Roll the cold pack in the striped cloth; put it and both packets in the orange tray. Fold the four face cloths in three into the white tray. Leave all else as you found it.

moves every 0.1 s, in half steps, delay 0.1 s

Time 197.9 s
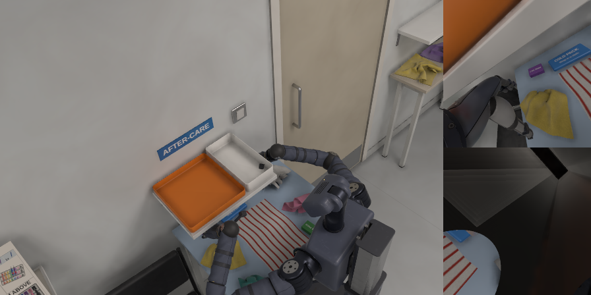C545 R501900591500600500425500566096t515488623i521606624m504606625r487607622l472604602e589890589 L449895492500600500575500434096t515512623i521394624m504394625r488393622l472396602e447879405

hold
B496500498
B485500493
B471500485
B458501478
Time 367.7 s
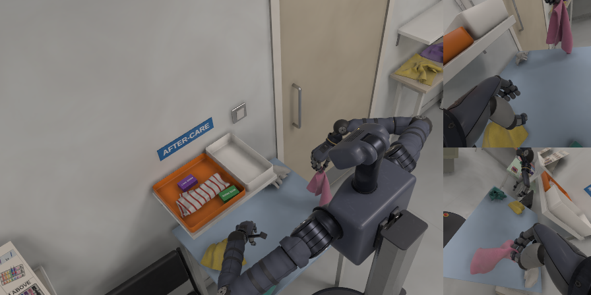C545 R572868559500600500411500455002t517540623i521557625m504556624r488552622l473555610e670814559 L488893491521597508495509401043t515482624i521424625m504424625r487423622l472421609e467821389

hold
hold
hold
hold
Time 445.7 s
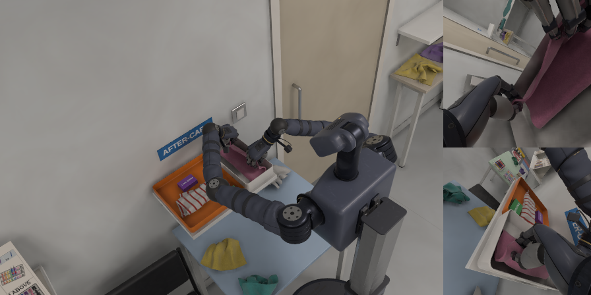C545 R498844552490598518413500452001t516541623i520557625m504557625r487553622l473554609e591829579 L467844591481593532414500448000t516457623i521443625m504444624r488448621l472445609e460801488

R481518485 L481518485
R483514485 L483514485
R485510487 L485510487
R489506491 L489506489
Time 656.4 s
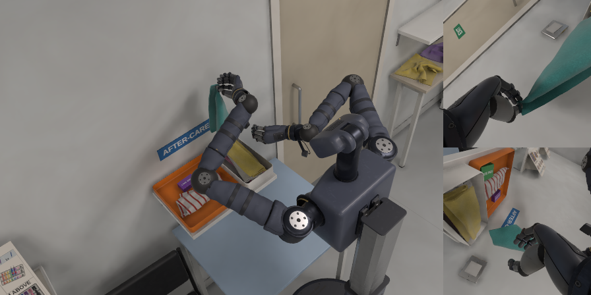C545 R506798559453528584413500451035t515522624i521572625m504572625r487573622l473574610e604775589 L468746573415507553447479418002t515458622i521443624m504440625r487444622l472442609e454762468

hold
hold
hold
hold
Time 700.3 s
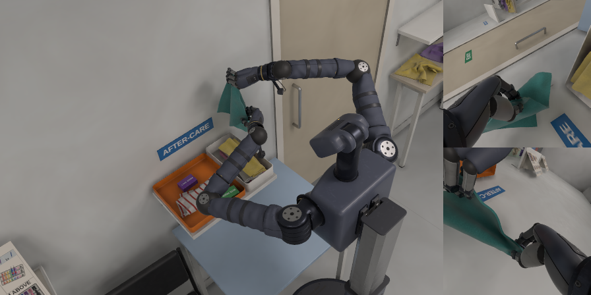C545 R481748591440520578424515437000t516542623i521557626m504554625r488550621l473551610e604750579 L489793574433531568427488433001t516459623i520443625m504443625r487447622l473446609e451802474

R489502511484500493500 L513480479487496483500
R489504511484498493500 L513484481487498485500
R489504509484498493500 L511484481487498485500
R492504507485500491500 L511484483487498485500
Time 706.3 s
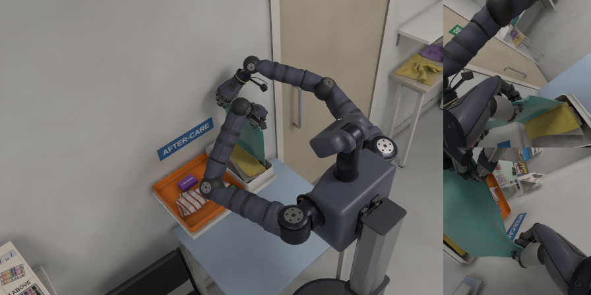C545 R470787594467588534428500430000t516542623i521557626m504554624r488550621l473551610e573765576 L501787555481596520427500432001t516459623i520443625m504443625r487447622l473446609e455791483

R487506489 L485508487
R487506489 L485506487
R487508489 L487506489
R487508487 L487508489
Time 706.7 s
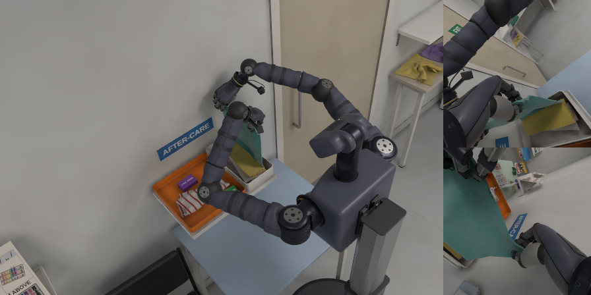C545 R467788591468588534428500430000t516542623i521557626m504554624r488550621l473551610e571766575 L498789552481596520427500432001t516459623i520443625m504443625r487447622l473446609e453793479

R489506489 L487508489
R489506489 L487506489
R487508489 L487506489
R487508489 L489508489
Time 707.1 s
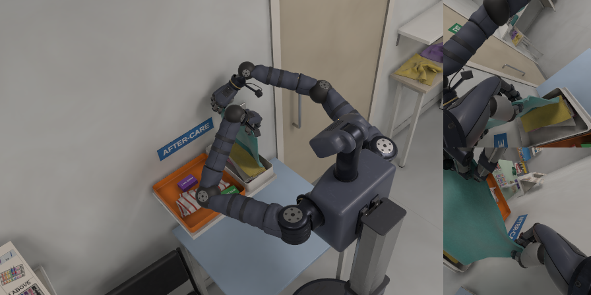C545 R464790589467588534428500430000t516542623i521557626m504554624r488550621l473551610e569767574 L495790550481596520427500432001t516459623i520443625m504443625r487447622l473446609e452795476

R487506489 L489508489
R489506489 L489508491
R489506491 L489508491
R491508491 L491508491
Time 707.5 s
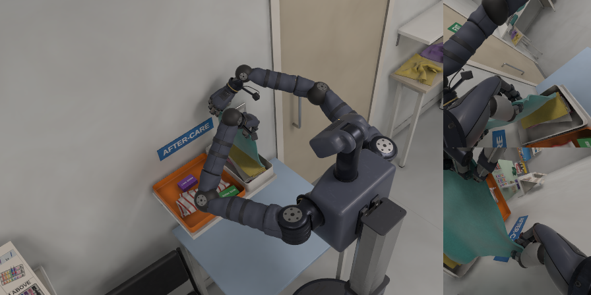C545 R461792587467588534428500430000t516542623i521557626m504554624r488550621l473551610e566767573 L492792548481596520427500432001t516459623i520443625m504443625r487447622l473446609e450797474

R491508491 L491510491
R492510494 L492510494
R494512496 L494510494
R494514496 L494512496
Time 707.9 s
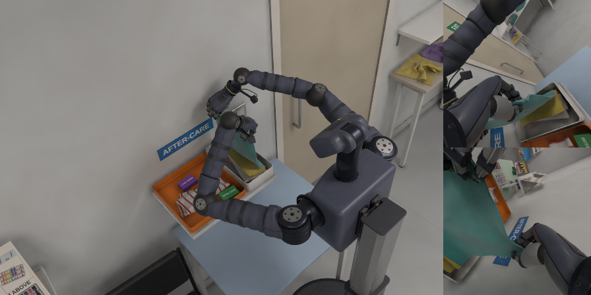C545 R459793585467588534428500430000t516542623i521557626m504554624r488550621l473551610e565768572 L490794546481596520427500432001t516459623i520443625m504443625r487447622l473446609e449799471

R494516496e500498498 L494514496
R496516496e502500500 L494516496
R496514496 L496516496
R496516496 L498516498e497504490
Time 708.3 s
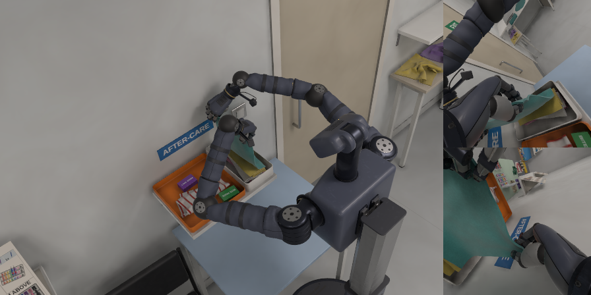C545 R458797584467588534428500430000t516542623i521557626m504554624r488550621l473551610e564769572 L489797545481596520427500432001t516459623i520443625m504443625r487447622l473446609e449801469

R498514498 L498514498
R500510500 L498510498
R500506500 L500506500
L502502500
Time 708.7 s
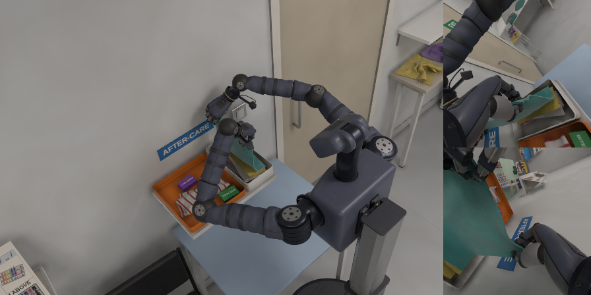C545 R457800584467588534428500430000t516542623i521557626m504554624r488550621l473551610e564770572 L488800544481596520427500432001t516459623i520443625m504443625r487447622l473446609e448802467

hold
hold
hold
hold
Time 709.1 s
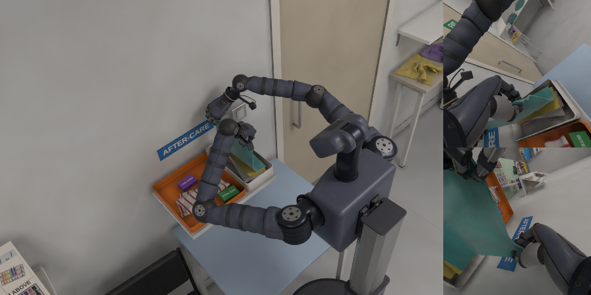C545 R457800584467588534428500430000t516542623i521557626m504554624r488550621l473551610e564771572 L488801544481596520427500432001t516459623i520443625m504443625r487447622l473446609e448803467

hold
R502502500 L502502500
R502504500 L504506502
R504510502 L508510504
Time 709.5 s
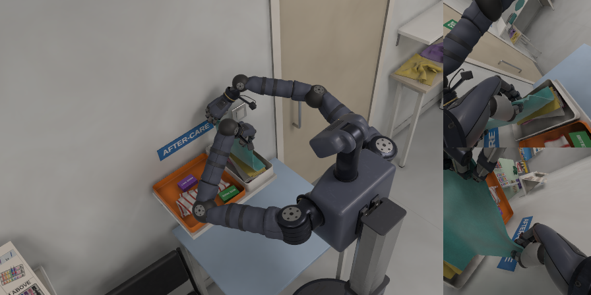C545 R457800583467588534428500430000t516542623i521557626m504554624r488550621l473551610e565771572 L488801544481596520427500432001t516459623i520443625m504443625r487447622l473446609e448803467

R506514504 L510514507
R508518504 L509518509
R508518504 L511518509
R508518504 L512516507
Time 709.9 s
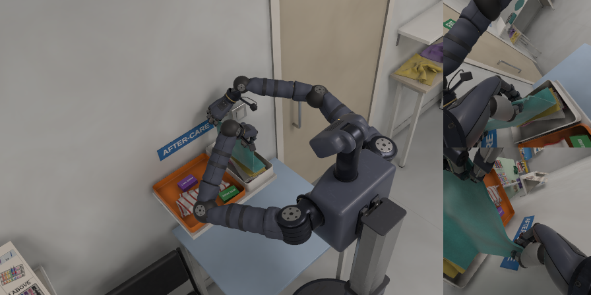C545 R458803584467588534428500430000t516542623i521557626m504554624r488550621l473551610e566772574 L490804546481596520427500432001t516459623i520443625m504443625r487447622l473446609e449804468

R508516504 L512516507
R508516506 L512516507
R508516506 L511516509
R510516507 L511516509
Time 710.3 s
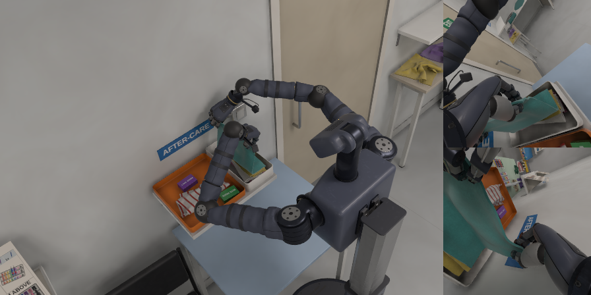C545 R460807585467588534428500430000t516542623i521557626m504554624r488550621l473551610e568774576 L492808548481596520427500432001t516459623i520443625m504443625r487447622l473446609e449806469

R510516507 L513516509
R511516509 L513516511
R513514509 L515516511
R515514511 L515516511
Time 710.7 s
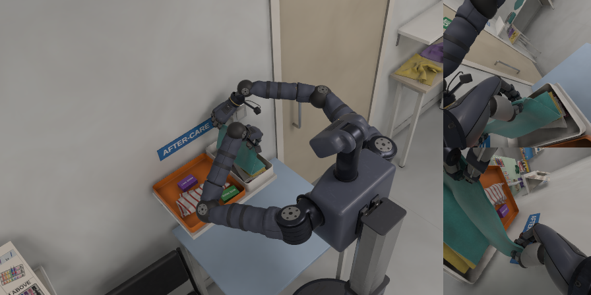C545 R462811587467588534428500430000t516542623i521557626m504554624r488550621l473551610e570776578 L495811550481596520427500432001t516459623i520443625m504443625r487447622l473446609e450808470

R515514511 L517514511
R515514513 L515514513
R517514513 L515514513
R515514511e516498507 L515514511
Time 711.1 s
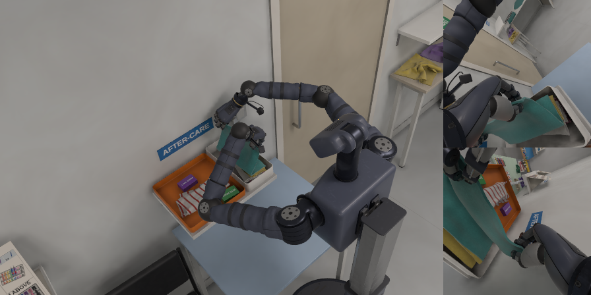C545 R465814590467588534428500430000t516542623i521557626m504554624r488550621l473551610e574778580 L498814552481596520427500432001t516459623i520443625m504443625r487447622l473446609e452810473

R513516509e514500507 L513514509
R510516507 L510516505
R508516504 L506518502
R504518502 L502520502
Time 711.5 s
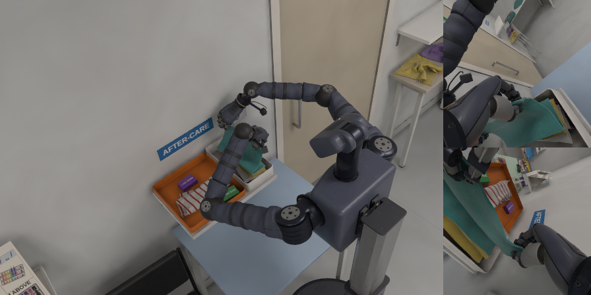C545 R468817592467588534428500430000t516542623i521557626m504554624r488550621l473551610e576779582 L501818555481596520427500432001t516459623i520443625m504443625r487447622l473446609e453811474

R502520502 L502520500
R500522500 L500520500
R500522500 L500522500
R500522500 L500522500
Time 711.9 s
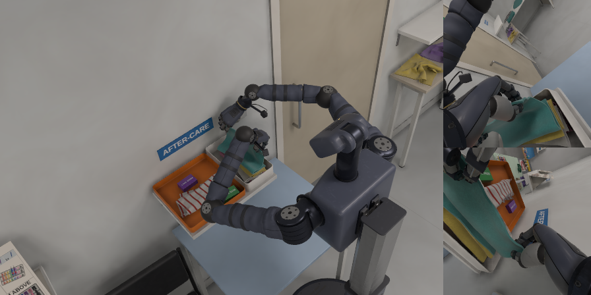C545 R469822592467588534428500430000t516542623i521557626m504554624r488550621l473551610e577781583 L502822555481596520427500432001t516459623i520443625m504443625r487447622l473446609e454814473

R500522500 L500522498
R500522498 L498520498
R498520496 L498520498
R494518494 L494520496
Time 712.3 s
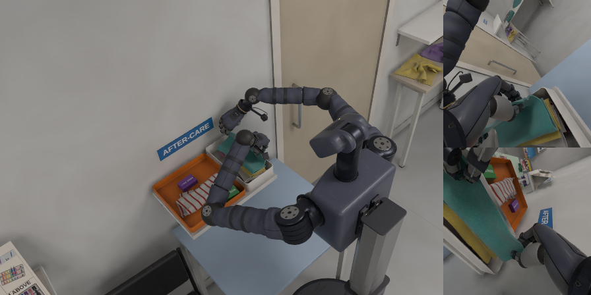C545 R469827592467588534428500430000t516542623i521557626m504554624r488550621l473551610e577784583 L501827555481596520427500432001t516459623i520443625m504443625r487447622l473446609e454817472

R489518491 L491518491
R487516491 L487516489
R485514489 L485514487
R485514487 L485514487
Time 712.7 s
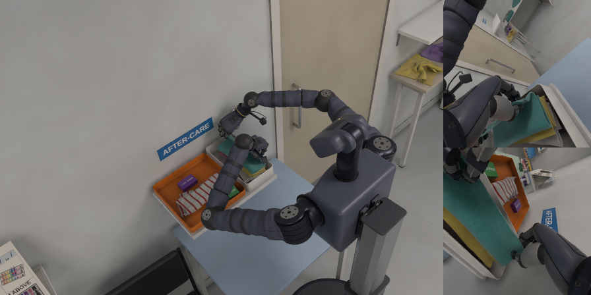C545 R467830591467588534428500430000t516542623i521557626m504554624r488550621l473551610e575786582 L500831553481596520427500432001t516459623i520443625m504443625r487447622l473446609e453819468

R487514487 L487512489
R489512489e490496493 L487512489
R487512489e484500493 L487512489
R487508489e486502493 L487510489
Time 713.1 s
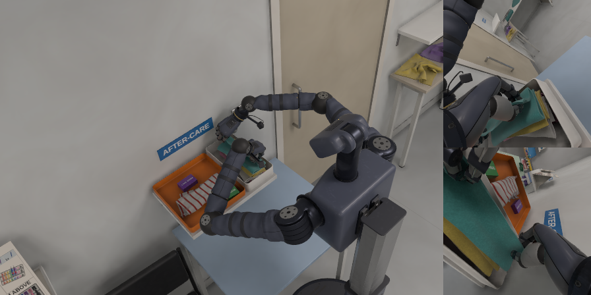C545 R464834588467588534428500430000t516542623i521557626m504554624r488550621l473551610e573787581 L496834551481596520427500432001t516459623i520443625m504443625r487447622l473446609e452821464

R489508489 L489506489
R490506493 L493506492
R494502496 L494502496
hold
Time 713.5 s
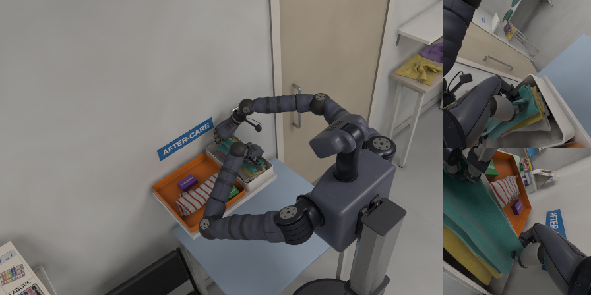C545 R461835586467588534428500430000t516542623i521557626m504554624r488550621l473551610e570788579 L494836549481596520427500432001t516459623i520443625m504443625r487447622l473446609e451822461

L500500500
hold
hold
Lt500495498
R498500498t500504499i499495498m500499500r500502500l499503500 L498500498t500496499i500505499
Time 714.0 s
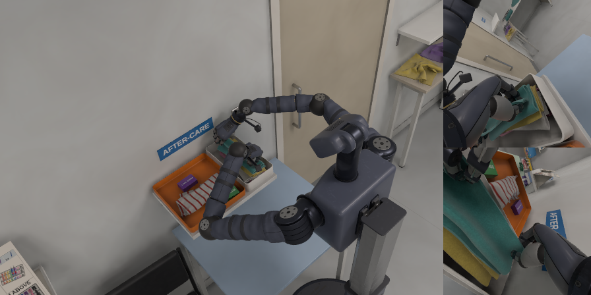C545 R461835586467588534428500430000t516542623i521557626m504554624r488550621l473551610e570788579 L493836548481596520427500432001t516459623i520443625m504443625r487447622l473446609e451822460

Rt499497501i500500499m500504501r500507500l499507500 Lt500499500i500503499m500501500r500498500l500498500
R496500498t499493501i500502499m500505501r500508500 L498500498t499505501i500499500m500497501r500493500l500494500
R496500496t499488501i500506500m500509501r500511500l500508500 L496498496t499510501i500495500m500494501r500492499l500491500
R494498494t499493500i500503500m500504500r500505500 L494498496m500496500r500493500
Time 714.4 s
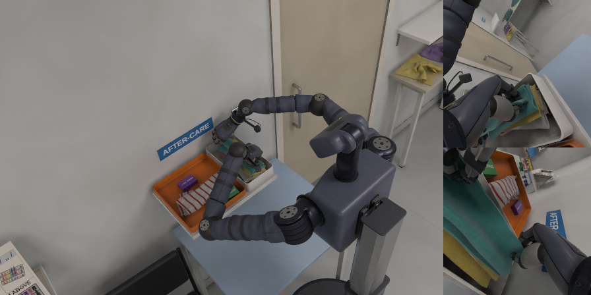C545 R460835586467588534428500430006t515537624i521558625m504558625r488557621l472558610e569788579 L493836548481596520427500432005t516462623i521442625m504441625r487443622l473442609e451822460

R494496494t500492500i500507500m500507500r500508500l500509500 L494496496t500509501i500493500m500494500r500492500l500492500
R494494496t500497500i500503500m500503500r500504500l500505500 L494494496t500504500i500497500m500497500r500495500l500495500
R494494496t500494500i500506500m500506500r500507500l500507500 L494492496t500505500i500495500m500494500r500494500l500494500
R494490496t500497500i500503500m500503500r500503500 L494492496m500497500r500497500
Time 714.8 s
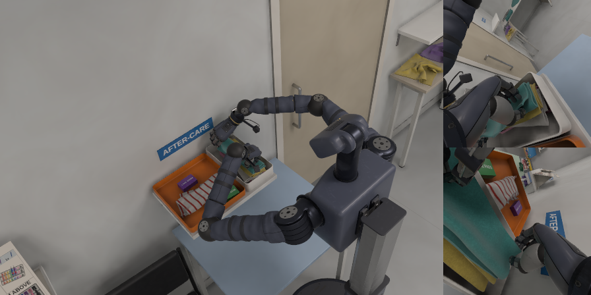C545 R459835585467588534428500430021t515529624i521565625m504565626r488565621l472567610e568787578 L492835547481596520427500432021t515471624i521435625m504435625r487434621l473433609e450821459

R496486496t500495500i500505500m500505500r500504500l500505500 L496488496t500504500i500495500m500495500r500496500l500496500
R496484496r500503500 L496484496t500504500r500497500l500497500
R496480496l500502500 L496478496
R496474498 L496474496
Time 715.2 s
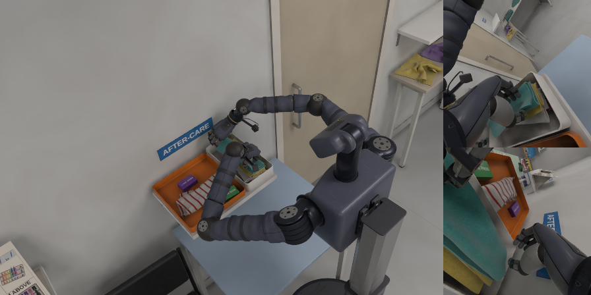C545 R458832584467588534428500430031t515524624i521570625m504570626r488570621l472572610e567786577 L491832546481596520427500432031t515476624i521430625m504430625r487430622l473428609e450820458

R498468498 L498468498
R500464498 L500464500
R502460500 L502462500
R502460502 L502460500
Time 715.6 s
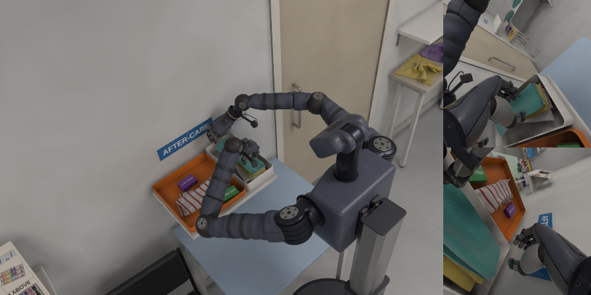C545 R457825583467588534428500430032t515523624i521570625m504570626r488571621l472573610e567783577 L490825546481596520427500432032t515477624i521430625m504430625r487429622l473427609e449817460

R502460500 L502460502
R502464500e500476496 L502464502
R502470500 L502470500
R500478500 L502478500
